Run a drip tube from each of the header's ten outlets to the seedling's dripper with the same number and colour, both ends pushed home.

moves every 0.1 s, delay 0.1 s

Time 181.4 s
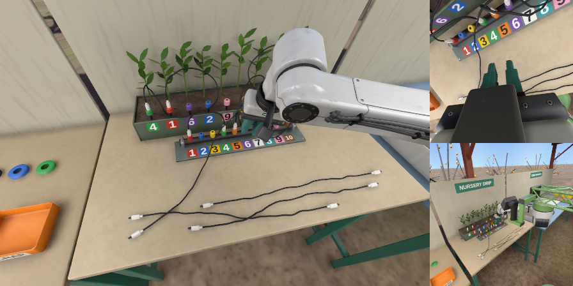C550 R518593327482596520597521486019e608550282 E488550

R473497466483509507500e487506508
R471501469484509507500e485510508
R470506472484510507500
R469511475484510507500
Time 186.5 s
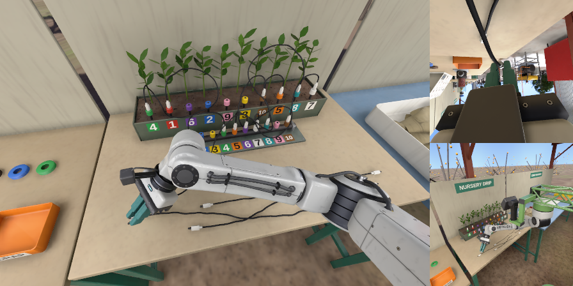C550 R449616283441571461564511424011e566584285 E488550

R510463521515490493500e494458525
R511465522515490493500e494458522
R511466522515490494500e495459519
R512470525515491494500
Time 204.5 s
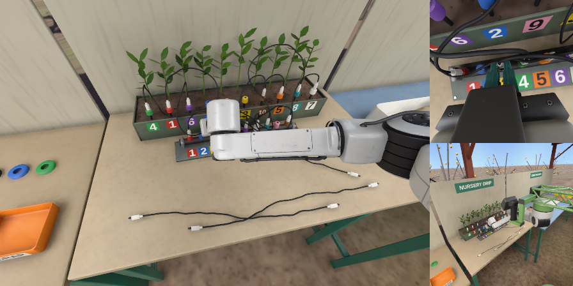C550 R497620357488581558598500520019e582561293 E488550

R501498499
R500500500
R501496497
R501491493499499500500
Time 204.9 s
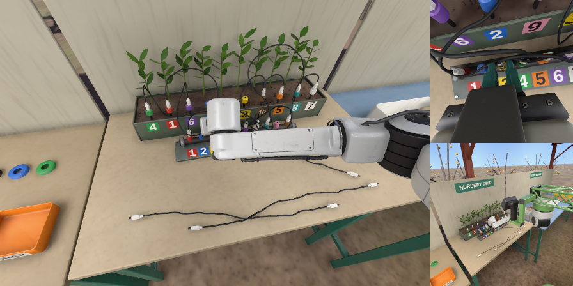C550 R497618356488581558598500520019e583560292 E488550

R503481486498498499500
R504472479497498497500e509478503
R506464473494497495500
R508461470492495493500
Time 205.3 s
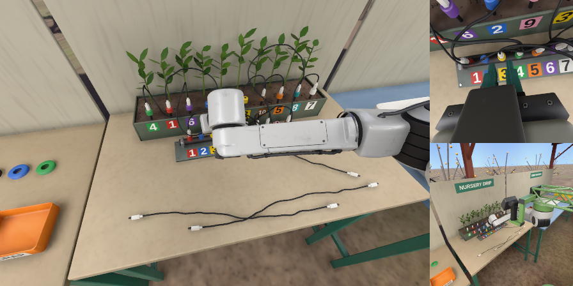C550 R499608349490584554597497523019e586552293 E488550

R513463469490494492500
R519468470489494491500e512464500
R527478473488493489500e515465497
R534486475487492489500
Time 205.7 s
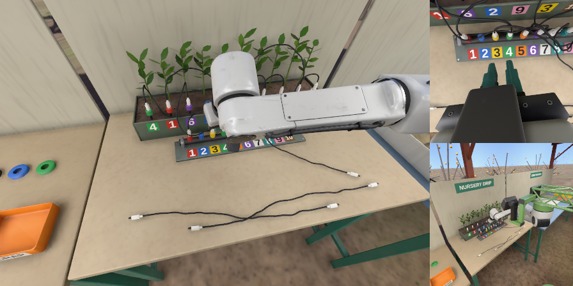C550 R508594335498592538593488535019e592537293 E488550

R540492477486492489500
R542493478486492488500
R543495479486492488500
R543496481486492488500e515480490
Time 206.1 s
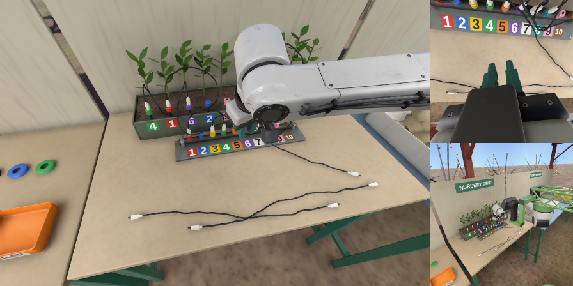C550 R523591327508597523587482546019e600529289 E488550

R543500485486492488500e515482490
R543505490486492488500e511487492
R543511495486492489500
R543512500486492489500
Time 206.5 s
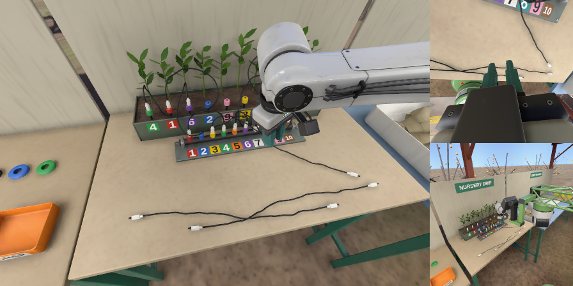C550 R543595323525597503576479562019e606525285 E488550

R543515503486491488500
R543515504487491488500
R543515503487492488500e500500500
R543515503487492488500e496492502
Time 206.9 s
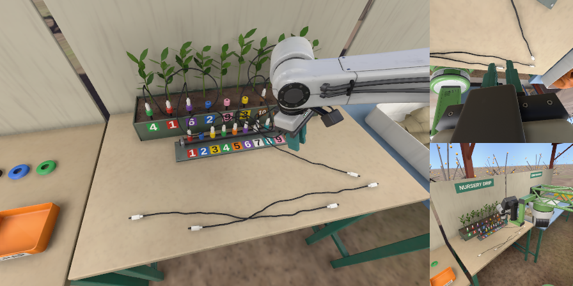C550 R562601324541590489563481575019e606526284 E488550

R542515504487492488500e491488505
R542516504487492489500e490493506
R540519504487492489500
R538522504487492489500
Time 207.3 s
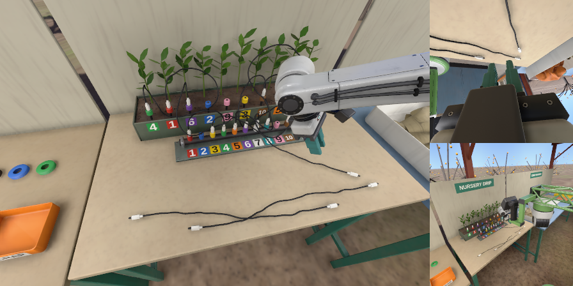C550 R577608326555581479553486584019e603524287 E488550

R536525504487491489500
R535527503487491488500
R533526503488492489500
R529523503490493490500
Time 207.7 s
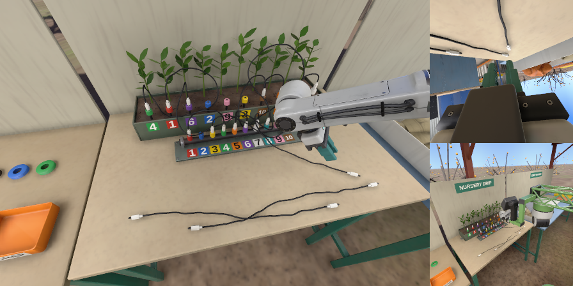C550 R594620328571564472540496592019e599533290 E488550

R522518503492494492500
R514512502495496495500e492510504
R507505501498498498500e496502502
R503501500499499499500
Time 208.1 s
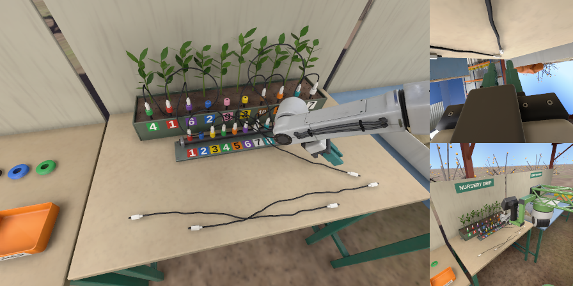C550 R599624328577557471535500594019e596538291 E488550

hold
hold
hold
R508503496
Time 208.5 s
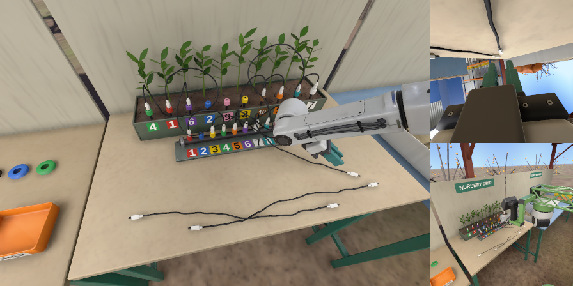C550 R599624329577557471535500594019e595538291 E488550

R518507493
R527511489500499500500
R530513488
R527515489
